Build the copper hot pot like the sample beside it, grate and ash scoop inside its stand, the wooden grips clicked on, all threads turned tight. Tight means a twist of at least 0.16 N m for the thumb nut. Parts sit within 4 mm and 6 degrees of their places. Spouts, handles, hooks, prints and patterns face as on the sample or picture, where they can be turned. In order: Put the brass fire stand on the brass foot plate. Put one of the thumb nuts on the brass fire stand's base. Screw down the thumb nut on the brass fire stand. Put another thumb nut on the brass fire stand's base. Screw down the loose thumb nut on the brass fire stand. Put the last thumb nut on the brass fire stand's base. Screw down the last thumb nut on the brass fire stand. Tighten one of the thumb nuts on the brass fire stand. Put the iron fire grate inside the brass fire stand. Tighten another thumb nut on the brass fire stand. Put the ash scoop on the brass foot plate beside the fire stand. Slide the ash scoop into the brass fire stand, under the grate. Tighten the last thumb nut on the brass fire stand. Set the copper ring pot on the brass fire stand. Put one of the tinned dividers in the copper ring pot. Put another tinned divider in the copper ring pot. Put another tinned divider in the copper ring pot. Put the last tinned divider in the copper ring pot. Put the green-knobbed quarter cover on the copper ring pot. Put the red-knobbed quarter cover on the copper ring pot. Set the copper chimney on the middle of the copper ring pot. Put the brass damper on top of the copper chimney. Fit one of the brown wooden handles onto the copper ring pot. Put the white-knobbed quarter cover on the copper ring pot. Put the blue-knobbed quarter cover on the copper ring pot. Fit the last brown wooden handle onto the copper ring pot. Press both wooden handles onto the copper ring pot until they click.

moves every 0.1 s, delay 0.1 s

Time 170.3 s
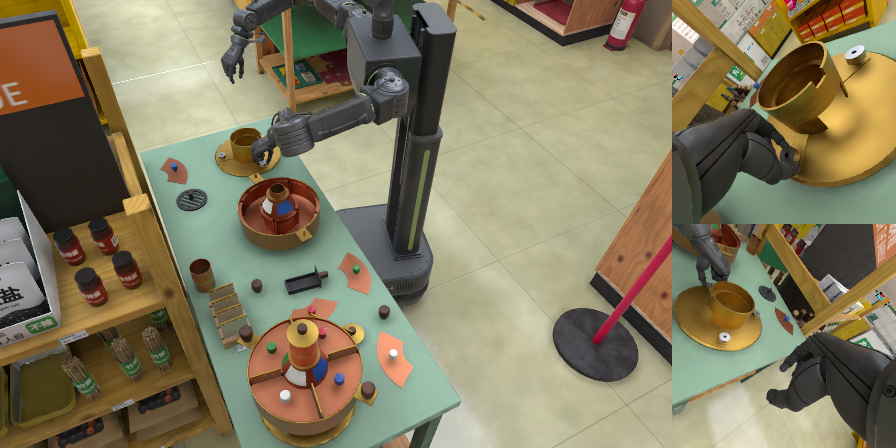C548 R419752661500600500444500417017t513519604i513560606m506536562r492533556l482533550e488699727 L447788586498600498600502500010t512476604i513445605m506463560r492467555l482468549e482709520

Lt496487497i504512497
Lt497486497i504512497
Lt498485498i503513497
Lt500485498
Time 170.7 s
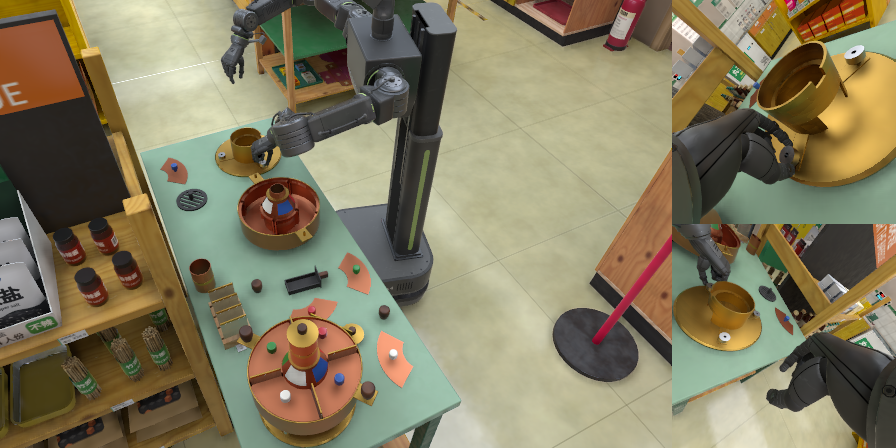C548 R419752661500600500444500417017t513519604i513560606m506536562r492533556l482533550e488699727 L447788586498600498600502500007t505475604i520447605m506463560r492467555l482468549e482709520

Li499512497
Lt498497500i503501500
Lt496500500i505498500
Lt497501500i504497500
